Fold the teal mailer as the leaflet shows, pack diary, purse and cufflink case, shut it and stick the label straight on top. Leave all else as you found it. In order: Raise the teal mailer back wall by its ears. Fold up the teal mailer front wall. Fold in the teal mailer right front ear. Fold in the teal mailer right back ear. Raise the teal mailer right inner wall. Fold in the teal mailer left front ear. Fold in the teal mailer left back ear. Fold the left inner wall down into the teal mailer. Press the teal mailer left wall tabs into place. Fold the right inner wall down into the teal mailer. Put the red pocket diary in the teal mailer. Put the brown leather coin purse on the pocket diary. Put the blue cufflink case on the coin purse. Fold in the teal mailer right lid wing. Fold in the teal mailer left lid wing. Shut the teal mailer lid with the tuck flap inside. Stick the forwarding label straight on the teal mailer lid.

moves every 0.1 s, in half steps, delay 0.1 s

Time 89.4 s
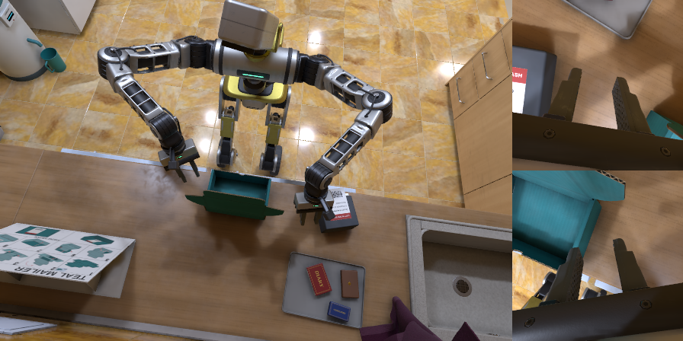C568 R456740337525590465410509457035e398695412 L555750302505592460401500488036e599693380

hold
hold
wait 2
L502502501
R499500502 L503500500 B500500499
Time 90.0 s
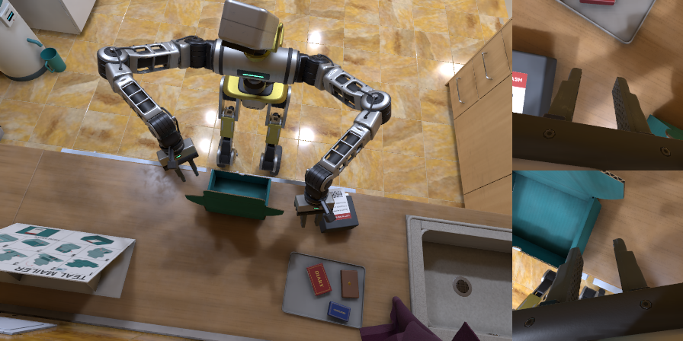C568 R456740337526590466411508456035e397695413 L555749301505591460401500488036e598694379

L503500500 B500500497
R496500502 L504500501500498500500 B500500495
R493500502500502500500 L506500502 B500500493
R492500503 L510500503500498500500 B500500492
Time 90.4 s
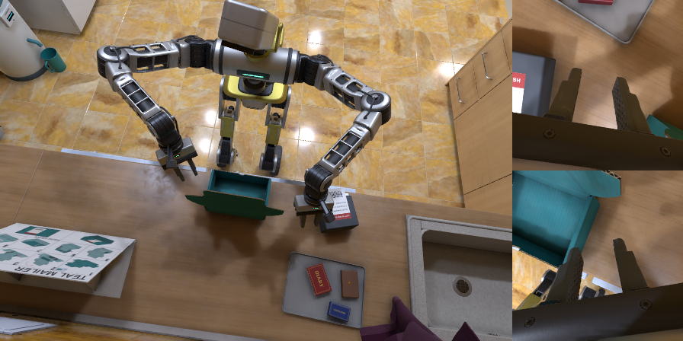C568 R455740338525590465410508457035e397695414 L554750301505591459401500488036e598694379

R495500503 L512500505500498500500 B501500491
R495500503500502500500 L516500506500496500500 B501500489
R495500503 L519502506 B501500488
R495500503 L522502508500496500500 B500500486
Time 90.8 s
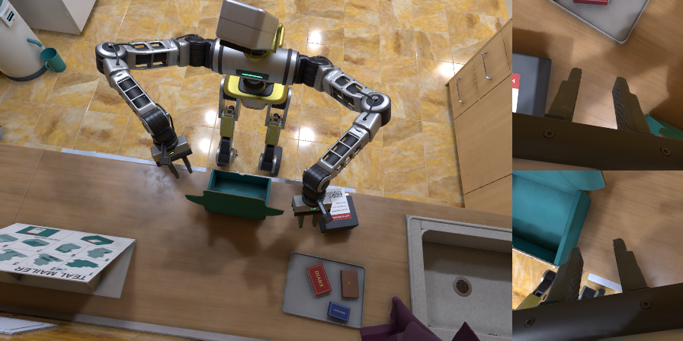C568 R450740340524590464409508460035e395696418 L552749301504591459401500489036e598694377

R496500502 L525500508500496500500 B500500485
R495500503500502500500 L528500508500496500500 B500500484
R495502503 L531500510501494498500 B501500483
R496500502 L533500510501492498500 B501500481
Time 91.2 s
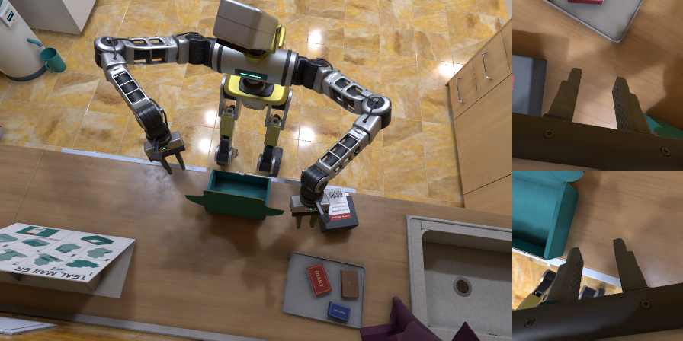C568 R444740343522590463407509465035e392696424 L551749300503591459400500491036e598694375

R496500502 L535500511500494500500 B501500480
R496500502500502500500 L536502513500494500500 B501500480
R497500503 L541500514500492500500 B501500479
R496500502 L542500512500492500500 B501500478
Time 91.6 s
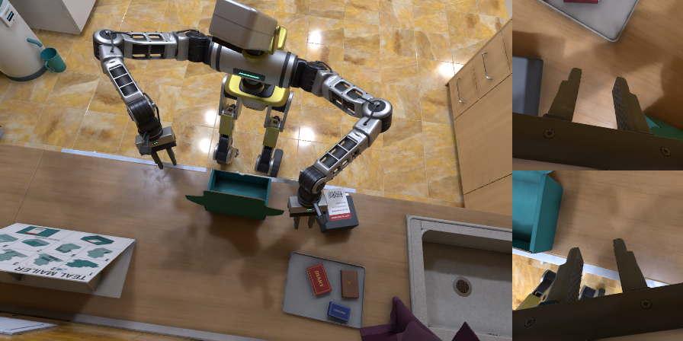C568 R436740348519590462404509472035e390696431 L549750300503591459400500491036e598695373

R496500502 L544500514500492500500 B501500477
R497500503 L546500513500492500500 B500500477
R497500503 L546500513500492500500 B500500476
L548500515500490500500 B501500476
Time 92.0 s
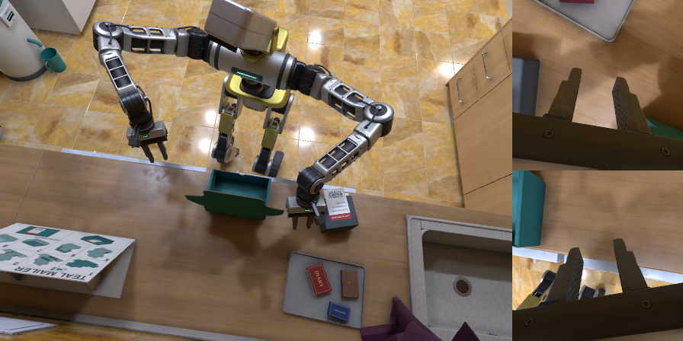C568 R428740353517590460403509479035e388696440 L548750299503591459400500492036e599697370

L548500515500490500500e532506524 B501500475
L551502514501492498500 B501500475
R499500502500502500500 L552500516501492498500 B501500475
L552500516500490500500 B501500476
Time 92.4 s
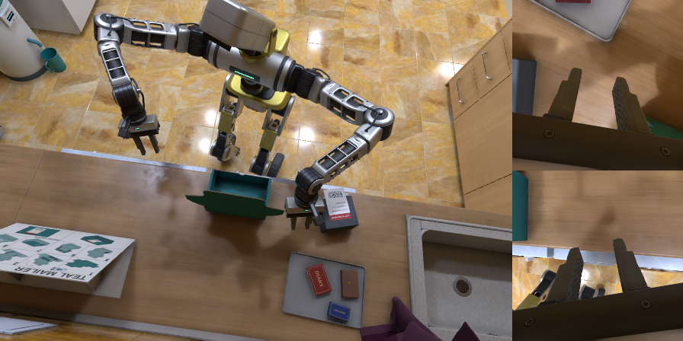C568 R420740359514590459401509486035e387697449 L547750299503591459400500493036e600699368

L551500514500490500500 B501500476
R501500498 L551498514500490500500 B501500476
L551500514500490500500 B501500476
L551502514500490500500 B501500477
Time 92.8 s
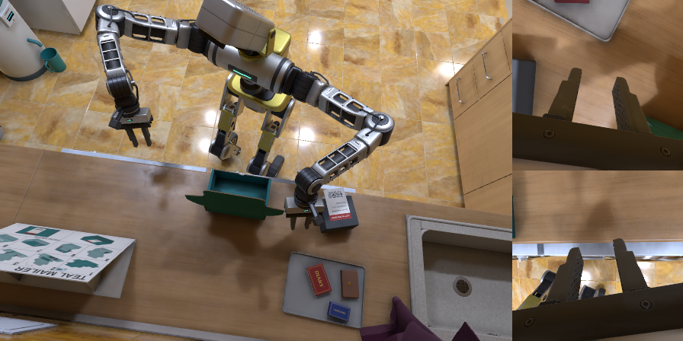C568 R413740366510590458401509494035e386697458 L546749299503591459400500493036e601703366

L551502514501492498500 B501500477
R501500498500498500500 L548500515501492498500 B501500478
L546500513500490500500 B501500479
R503500497 L545500512500492500500 B501500480
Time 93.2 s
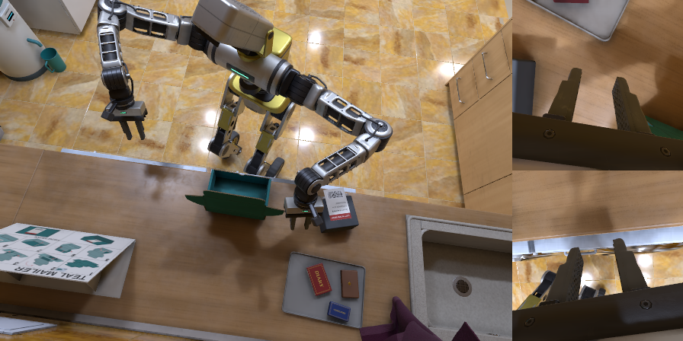C568 R407740372508590458400509501035e387697466 L546750299503591460400500494036e602710364

R503500497 L545500512500492500500 B500500480
R503500497 L542498512500492500500 B500500481
R503500497 L541500514500492500500 B501500483
R503500497500498500500 L539500510500492500500 B501500484
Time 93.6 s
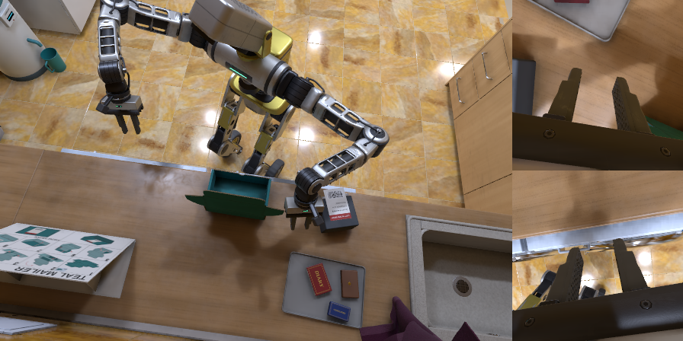C568 R403740378505590457401509506035e388696472 L546749299502591459400500493036e602716363

R504500495 L538502508500494500500 B501500485
R503500497 L533500510501494498500 B500500486
R504500495 L532500509501494498500 B500500488
R502500494500498500500 L530500508500494500500 B500500490
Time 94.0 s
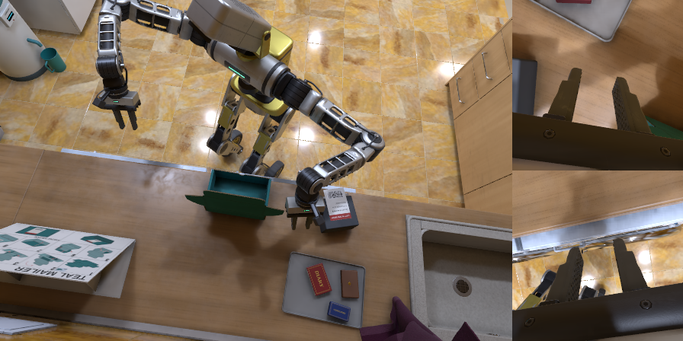C568 R399740382504590457401509510035e388696477 L547750299503591460400500493036e601723361

R502500494 L528500508500494500500 B501500491
R504500495 L522500508500496500500 B501500492
R504500495 L517500504 B500500494
R504500495500498500500 L517500504500498500500 B500500496
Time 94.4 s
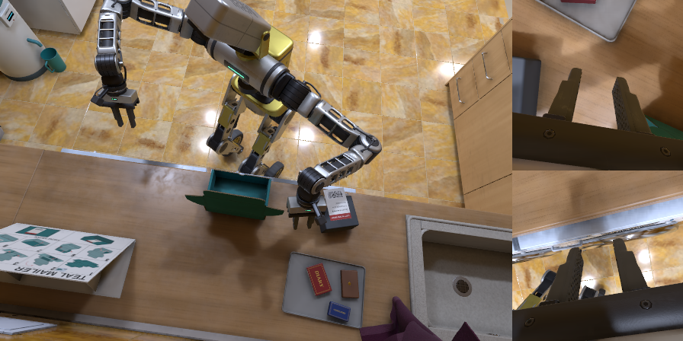C568 R398740383503590457401509512035e389696479 L548749300503591459400500492036e600727361

R505500494 L515500505500496500500 B500500497
R502500494500498500500 L510502503
R502500494 L507500501
R504500495 L507500501e497512500
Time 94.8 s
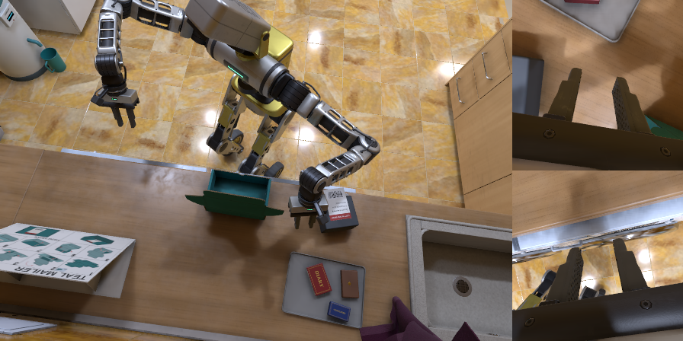C568 R398740383503590457401509512035e389696479 L550750300503591459400500491036e600730362

R504500495 L504500501500498500500
hold
hold
L500500500
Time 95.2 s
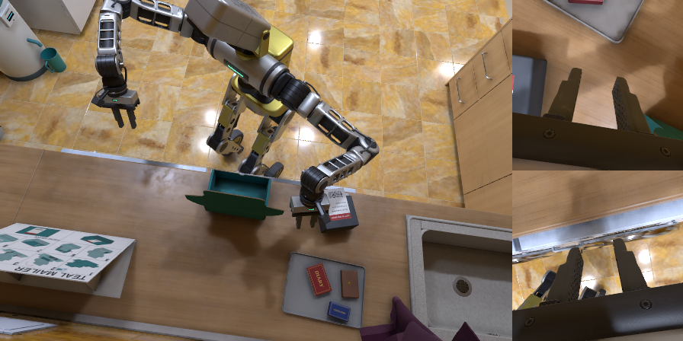C568 R399740383503590457401509511035e389695478 L551750300504591459401500490036e600731362

hold
hold
R500500500 L516510456502494501540
L531522414503488500540
L539528396504484501536
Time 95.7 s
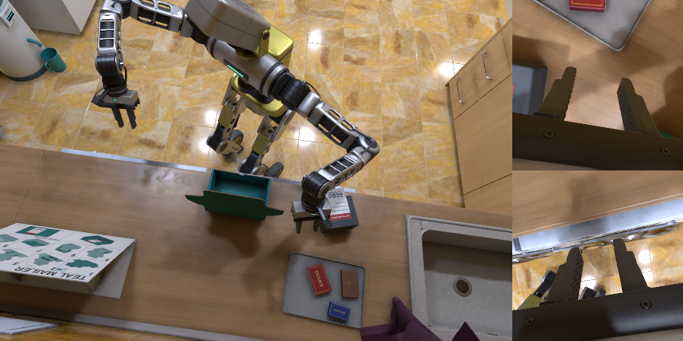C568 R399740383503590457401509511035e389695478 L553751294505592460401499487062e600730361

L536526396504484501500
L536522396503484500500e458446459
L536522399503486500500e445458456
L530524413502488501500
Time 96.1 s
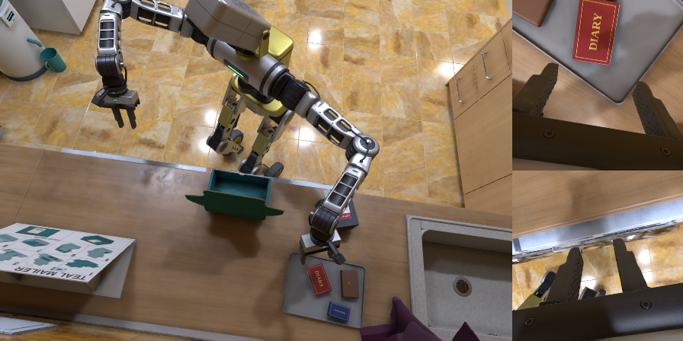C568 R399740383503590457401509511035e389695478 L561756273509593465403500476083e593717355

L520514436499490502500
L509504468
L503500490
L501500498
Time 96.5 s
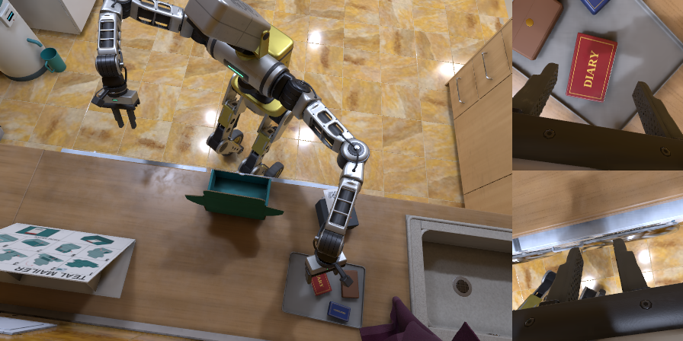C568 R399740383503590457401509511035e389695478 L564759261510593466405500470083e583713348

hold
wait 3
L502502501501500498500
hold
hold
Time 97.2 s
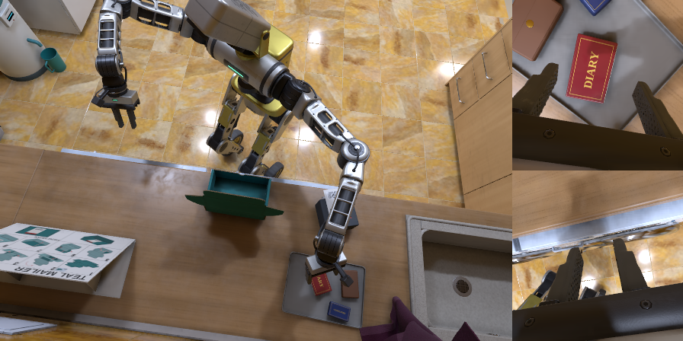C568 R399740383503590457401509511035e389695478 L565759261511593466405500470083e584713348

hold
L504526495
L506554492
L506566492500502500500
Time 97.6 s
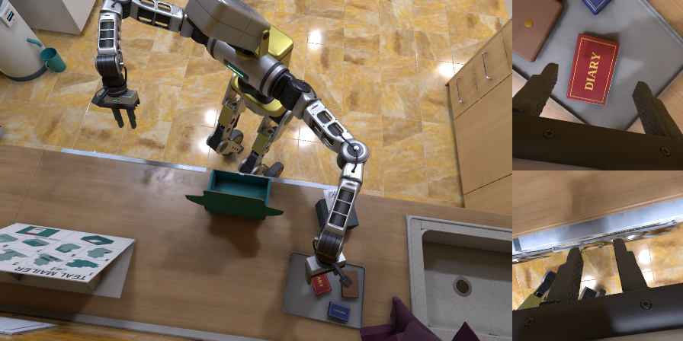C568 R399740383503590457401509511035e389695478 L565763261511593466405500470083e583713347

L503562497
L500550500
L500536500
L500518500
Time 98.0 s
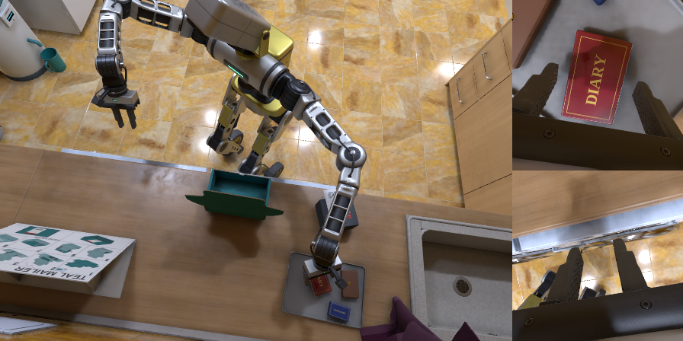C568 R399740383503590457401509511035e389695478 L566775260511593466404500471083e583716347

L500506500
hold
hold
L500500500500500500460
L500500500500500500460
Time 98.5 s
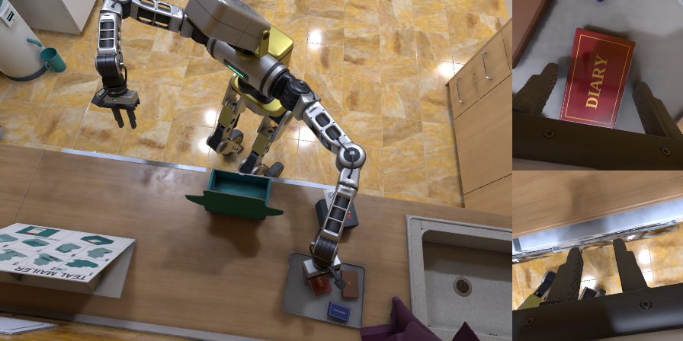C568 R399740383503590457401509511035e389695478 L566777260511593466404500471083e583717347

L500500500500500500460
L500500500500500500490
L500500500500500500490
L500500500500500500490
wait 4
L494450513500502500500
L488406532500504500500
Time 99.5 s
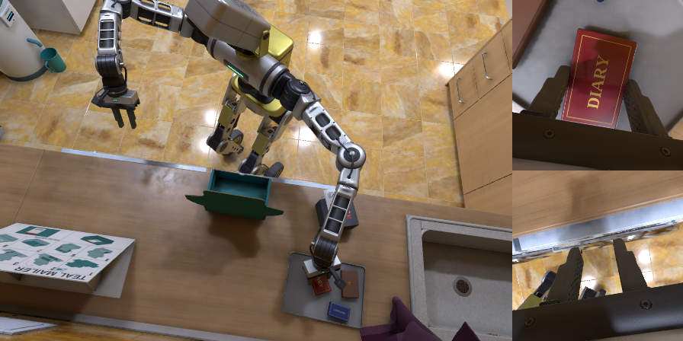C568 R399740383503590457401509511035e389695478 L566777260511593466404500471059e583717347

L482400564499504502500
L477424591500506500500
L476446611502508501500
L477460620503510500500
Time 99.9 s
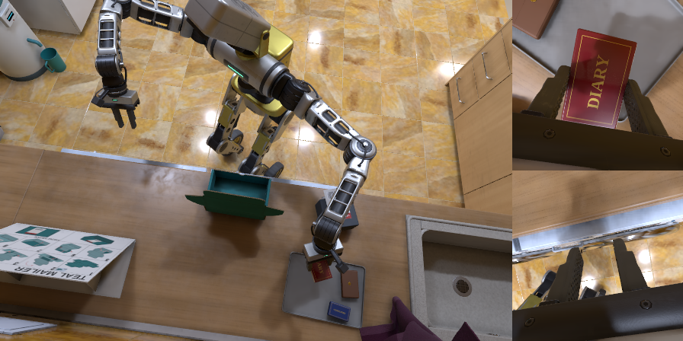C568 R399740383503590457401509511035e389695478 L562759273509593465403500475059e593718354

L479472624501514498500
L477480625500514500500
L472488626502514501500
L462492625503516500500
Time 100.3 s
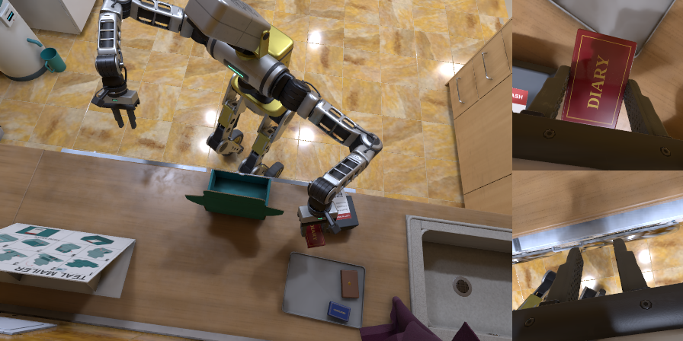C568 R399740383503590457401509511035e389695478 L557752299506593463401500484059e602729365

L444496615503518500500e508522515
L426500602503518500500
L406504583503520500500
L389506563503522500500
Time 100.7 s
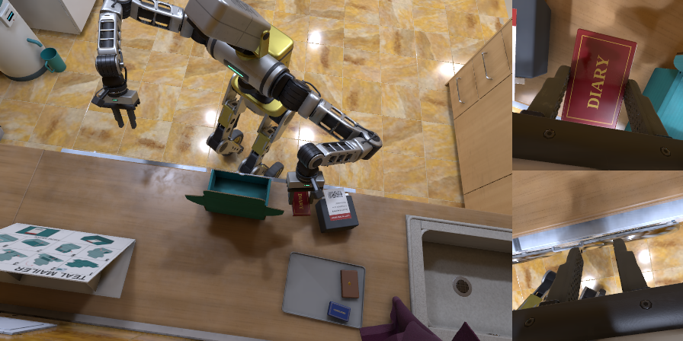C568 R399740383503590457401509511035e389695478 L546751323501593463400500496059e604733368

L377506540502520501500
L371508519502516501500
L369514499502512501500e405410427
L374524487500508503500e396424437
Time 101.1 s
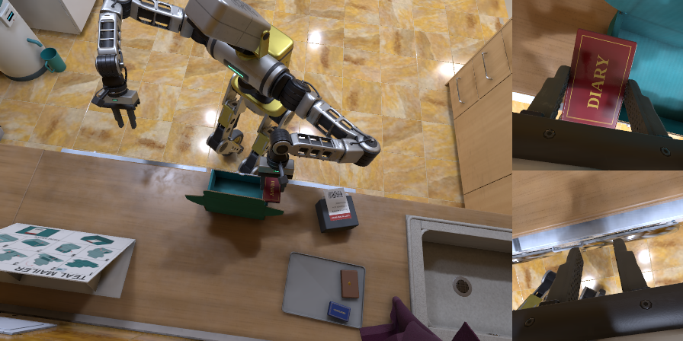C568 R399740383503590457401509511035e389695478 L521752332497593464400501510059e593717354

L392552484499506502500e404454449
L417580487e420484461
L450582494e448504474
L477568502500502503500e475512486
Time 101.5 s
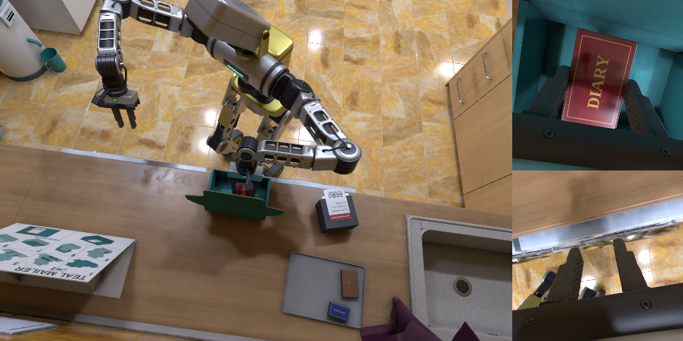C568 R399740383503590457401509511035e389695478 L498763330496593465401501514059e572706343

L492548503
L499532502
L500524500
L500520500
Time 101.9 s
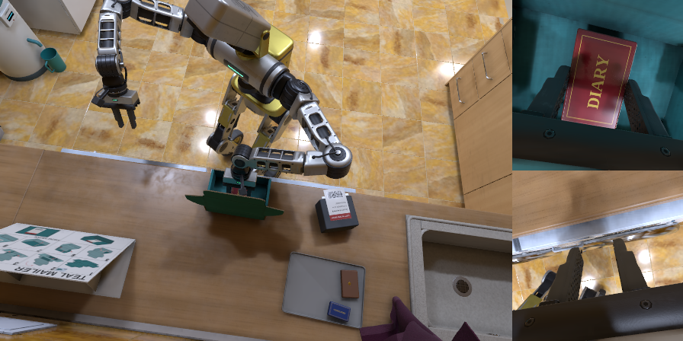C568 R399740383503590457401509511035e389695478 L495774330494593465401500515059e568709341

L500512500
hold
hold
hold
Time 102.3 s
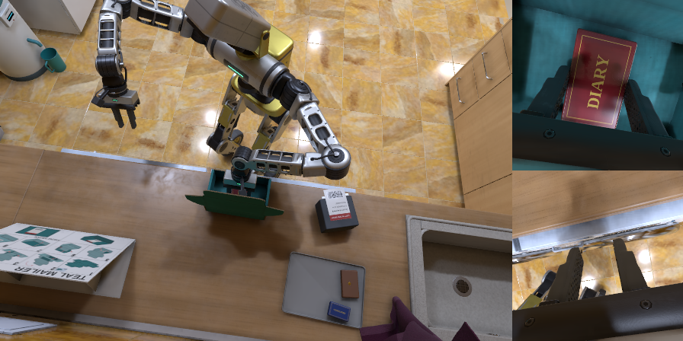C568 R399740383503590457401509511035e389695478 L495777330494593465401500515059e568710340

L500500500500500500517
hold
hold
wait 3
L500442500500500500505
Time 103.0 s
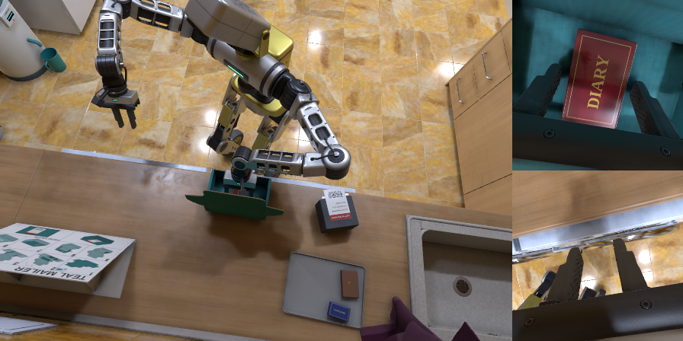C568 R399740383503590457401509511035e389695478 L495777330494593465401500515076e568710340

L507388504
L538382517500498500500
L574406527
L607438520
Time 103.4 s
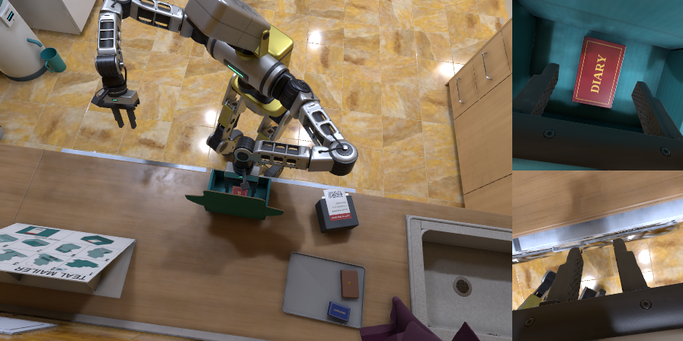C568 R398740383503590457401509511035e389695478 L499759331494593465401500515081e573706343

L627466511501498498500
L634484496501496498500
L635490481
L627496459498496499500e560596578
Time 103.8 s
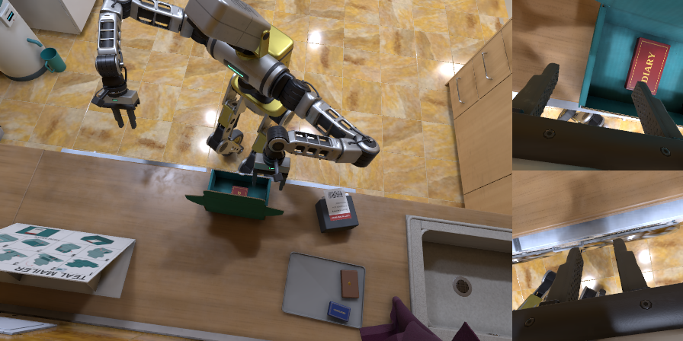C568 R399740383503590457401509511035e389695478 L524750334495593465401499513081e596719357

L618500435500494497500e539572562
L605506414e523538544
L597510401501496498500
L588514394
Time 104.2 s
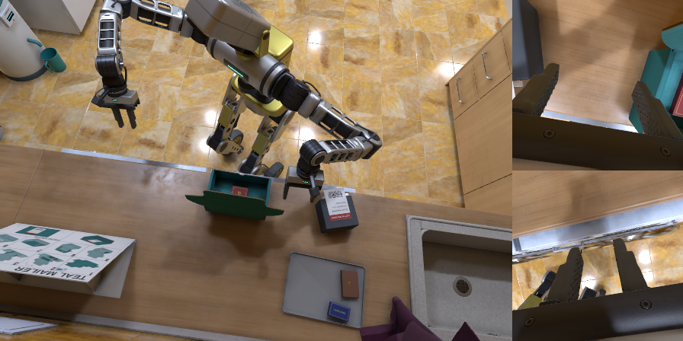C568 R399740383503590457401509511035e389695478 L549750321496593465401499511081e605735370

L583516390498496499500
L579516386e491486482
L577518385e485480471
L576520383498498499500e479470463
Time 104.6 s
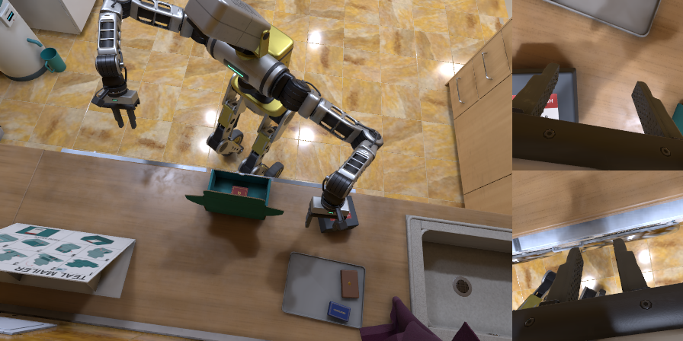C568 R399740383503590457401509511035e389695478 L566753297496594465400499509081e605733370

L572520385
L565516393497496497500
L559516403
L553514414
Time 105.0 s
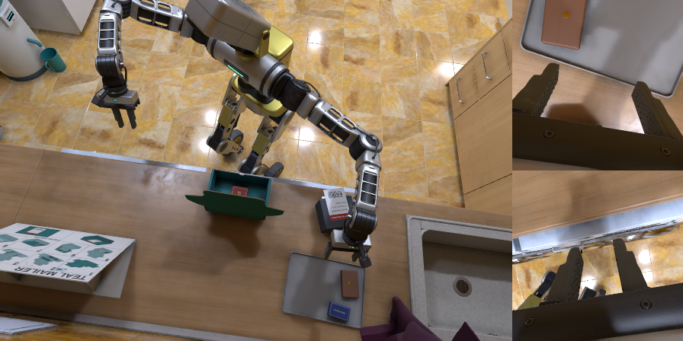C568 R399740383503590457401509511035e389695478 L581757273497594466400499507081e599724360

L544512427
L531508448
L518504473
hold
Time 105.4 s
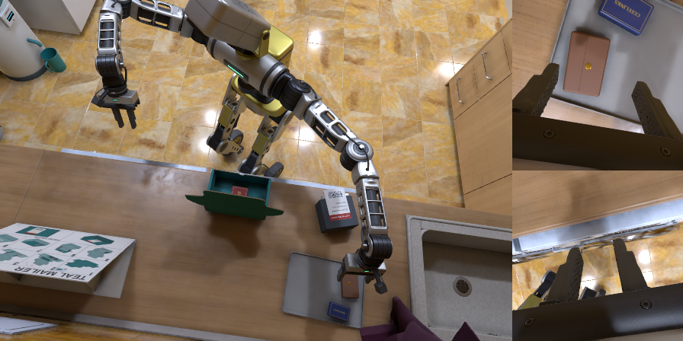C568 R399740382503590457401509511035e389695478 L590759258497594465400499507081e586716349

hold
hold
L504528498500498500500
L508554497500496500500
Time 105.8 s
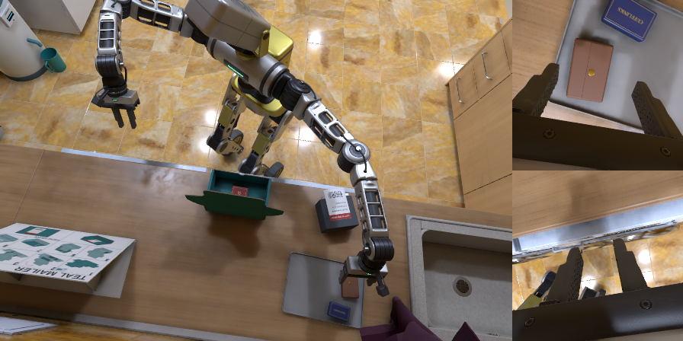C568 R399740383503590457401509511035e389695478 L591760257498593464400500506081e585715348

L510566498500496500500
L506562500
L503550500
L500536500
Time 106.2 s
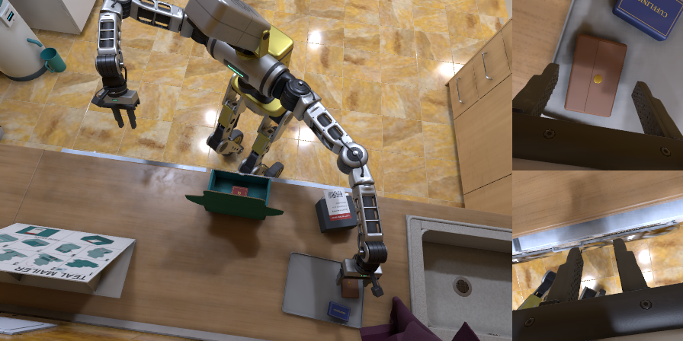C568 R399740383503590457401509511035e389695478 L592774257498593464400500504081e585719348

L500518500
L500506500500498500500
hold
hold
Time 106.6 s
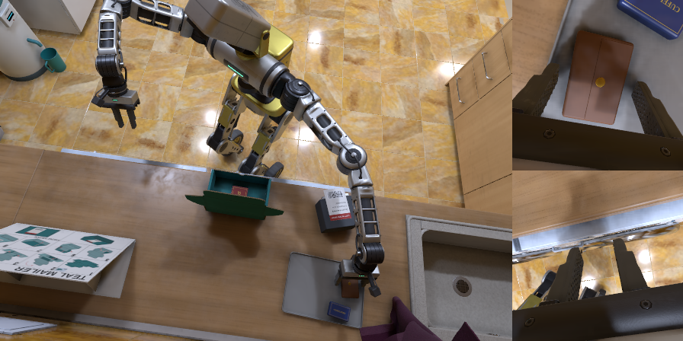C568 R399740383503590457401509511035e389695478 L592777257499593464400500504081e585721348

L500500500500500500460
L500500500500500500460
L500500500500500500460
L500500500500500500460
